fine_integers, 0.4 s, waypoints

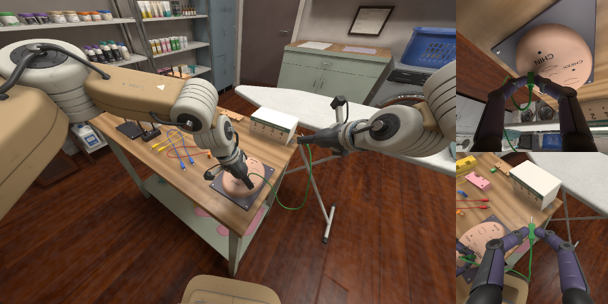R 500 -169 171, 72 19 -66, 25 -97 0, 6, tips 0 -12 146, 0 11 146. L 417 -4 51, 20 -35 -91, 84 55 -3, 5, tips 0 9 145, 0 -13 145. Base. Camera 112 11 460, 72 11 -69, 14 -99 0
50035,-16897,17056,-27469,-3526,-12349,626,0,-1229,14617,0,1057,14631,41673,-439,5092,13075,24409,-3103,487,0,895,14498,0,-1252,14549,0,0,0

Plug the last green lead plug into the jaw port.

49972,-16918,17091,-27469,-3530,-12357,0,0,111,14061,0,-948,13616,41681,-421,5273,13080,24428,-3057,0,0,-193,14009,0,546,13771,0,-16,0
